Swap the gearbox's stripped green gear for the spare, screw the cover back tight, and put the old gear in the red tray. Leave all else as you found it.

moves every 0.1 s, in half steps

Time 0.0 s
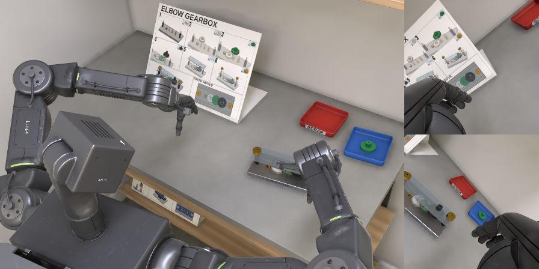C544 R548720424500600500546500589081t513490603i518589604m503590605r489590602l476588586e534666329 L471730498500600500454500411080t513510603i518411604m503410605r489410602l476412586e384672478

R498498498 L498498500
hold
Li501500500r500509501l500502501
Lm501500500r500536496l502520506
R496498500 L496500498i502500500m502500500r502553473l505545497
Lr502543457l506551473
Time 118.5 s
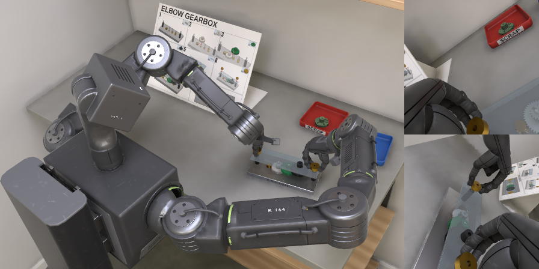C544 R558752467500600499436501577018t512523604i521554606m506554605r492535548l482534543e550698382 L520752487500600500465500406018t514476604i520445606m505446606r492464547l482465543e454675503

R496496498502622500500 L496498500500622498500
R496496498502622500500t504521493m499492497r500501499l500501500 L496498500500624498500t499481494i498513496
R496496500502622500500 L496498500500624498500
R496496500502622500500e497486492 L496498500500624500500e434518558
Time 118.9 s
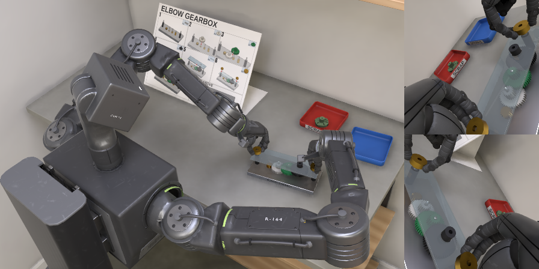C544 R558752467499600498507502600018t512524604i521554606m505555605r492536547l482535543e547695371 L520752487500600500410500456018t513476604i520445606m505446606r492464547l482465543e442681520

R496496500502618498500 L496498500498620500500
R496496502502616498500 L496498500498616498500
R496496502500614498500 L496498502498612498500
R498496502500614498500e509466583 L498498502498610498500
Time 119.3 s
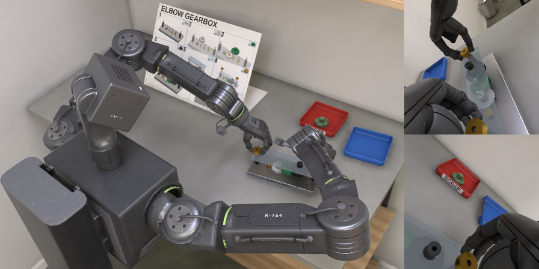C544 R558752467498600500572501570018t512524604i521554606m505555605r492536547l482535543e548692376 L520752487499600501404499528017t511476604i520446606m504445606r492464547l482465543e434686527

R498496500498614498500e501450600 L498498502498614498500
R496496500498618498500t505520493i497488496m500491497e488428619 L498498502498618498500
R498496500496600498500t502510497i499494498m500495498e479426611 L496498500496602498500t501490497i499506498m500505498
R498494500496566496500t499500500i501500500m500499500e479444581 L496498500496566498500t499500500i500501500m500499500
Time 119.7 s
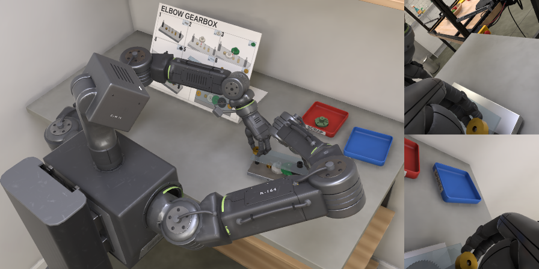C544 R558752467498600501600502508019t513524604i520555606m505555605r492536547l482535543e547682393 L520752487500600501444499583018t512476604i520446606m505446606r492464547l482465543e438702528

R498494500496520498500t499499500i501501500m500501500e484462537 L496496500498520500500t499501500i500499500
R496496498498480498500t500499500i500502500m500502500 L498496498500478500500t499502500i500499500m500499500
R496496498498442500500t501499500i499502500m500502500e501496456 L496498498500440500500t499502500i500498500m500498500
R496498498500408500500t501498500i500503500m500503500e511530419 L496498500500408500500t500502500i500498500m500497500
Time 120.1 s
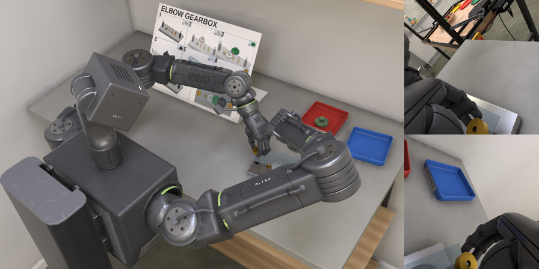C544 R558752467499600500599501511023t511522604i521557606m505557605r492536547l482535543e545677394 L520752487500600501440500580023t511479605i521444606m505443606r492464547l482465543e437702528

R496498500500390500500t500497500i500503500m500503500e517566395 L496498500500392500500t501503500i499495500m500496500r500500502l500500502
R498500498502386500500e515590393 L498498498498388498500i499497499m500498499r500501503l500501503
R500500496502388500500e508586408 L496498496498390498500t501501500r500502504l500502505e506416470
R502498496502384500500 L496498498498386498500t501500500m501500500r500501505
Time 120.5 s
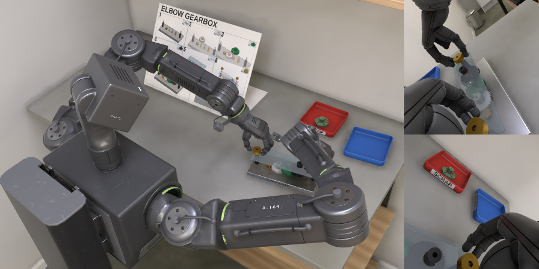C544 R557752467499600499569502572029t512519604i521560606m505560605r492536547l482535543e548690376 L520752487499600501403499525029t512482605i520440605m505440605r492466550l482467546e434684526

R500498498502380498500t501500500i500501500m500499500r500498502l500499501 L498498500498380498500r500500503l500500502
R500498500504378498500i499500500r500498505l501498503 L500496502500374498500i500501500r500499503l501500501
R502496502504378500500m501499500r500498505l501498505 L500496500500374498500r500500502l501500501e568482438
R502496502504376502500r500500503l500499503 L500496498502374498500e575474421
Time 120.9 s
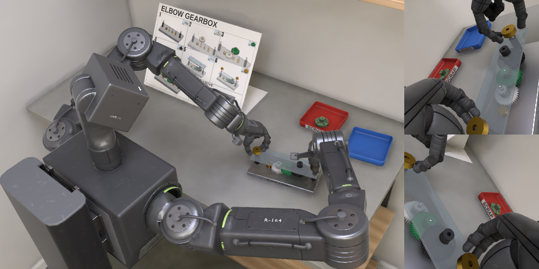C544 R557752466500600498511502599028t512519604i520560606m505559605r492534550l482534545e547695371 L519752487500600499408499460029t512481605i520440605m506440606r492465554l482467548e442680519

R500496502504374502500r500500502 L498498498502374500500l500500502
R496496502504374502500r500500502l500500501 L496500500502374500500l500500501e574488407
R494498502502380502500t500504500i500494499m500496500r500500503l501500503 L496498500502382502500t500495500i500503501m500505500r500500501e567474390
R494498502502400502500t500505500i500493499m500495500 L496496498502400502500t500494500i500504501m500506500e554464385
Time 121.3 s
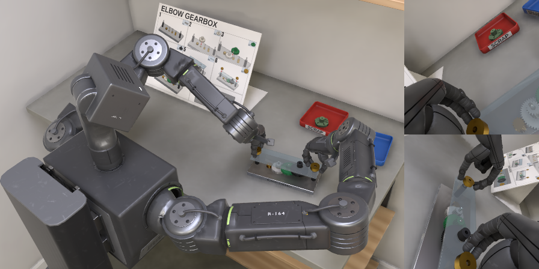C544 R558752467501600500431501573026t512520604i520559606m506558605r492533554l482533548e550699383 L520752487501600499471500404027t512481605i520441605m506441606r492466555l482467550e455676503

R494496502500428502500i500494500m500495500 L496496496500426500500t500497500i500505500m500506500e538472406
R494496500500460502500t500501500i500499500m500499500 L496496496500458500500t501500499i500507499m500506499
R496498500t500509498i499496499m500497499r500500499l500500499 Lm500502499
Rt501517495i499493497m499494497r500500497l500500498 Lt501492498m499505498r500500499
